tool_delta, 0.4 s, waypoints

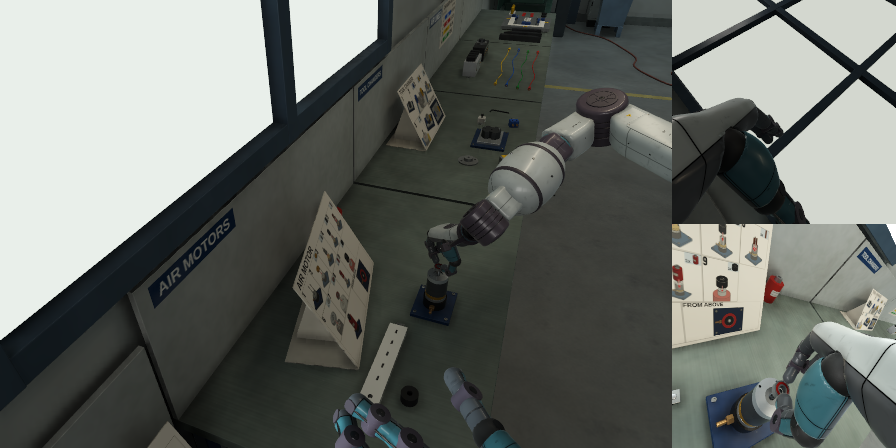R 266 858 1010, 3 100 4, -39 -3 92, 8, tips 25 37 134, 27 75 136, 8 56 80. L 64 403 280, -51 -17 84, 75 39 53, 119, tips 21 14 152, 30 -130 154, 6 -130 154. Base. Camera 1003, -1 58 82, 100 2 0

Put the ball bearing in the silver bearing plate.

R500499507500500500492t501504498i501496498m500500500 L500500500 B500500500
